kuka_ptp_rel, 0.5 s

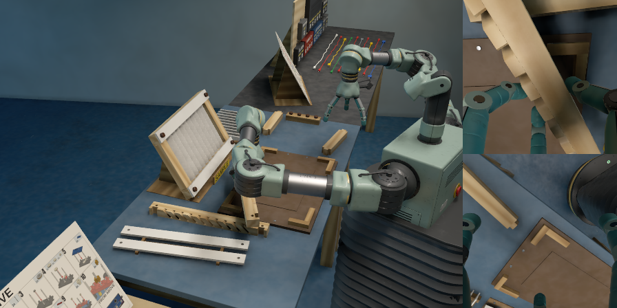R joints 119 52 -100 107 -110 121 77, 443 -280 1030, -1 0 -100, -44 90 0, 142, tips 0 -82 147, 71 41 147, -71 41 147. L joints 93 38 -82 94 -131 125 60, 524 208 932, -2 1 -100, 68 73 0, 38, tips 0 41 147, 21 -11 145, -14 -10 146. Torso joints 282. Base. Camera -391 1361 1886, 57 -66 -50, -76 -65 0

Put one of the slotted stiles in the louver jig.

R: PTP_REL {A1 0.04, A2 0.04, A3 0.03, A4 0.11, A5 0.01, A6 0.02, A7 0.07}
L: PTP_REL {A1 0.19, A2 -18.69, A3 -4.55, A4 -22.77, A5 1.94, A6 -6.28, A7 -18.19}
L: GRIP(23.2)
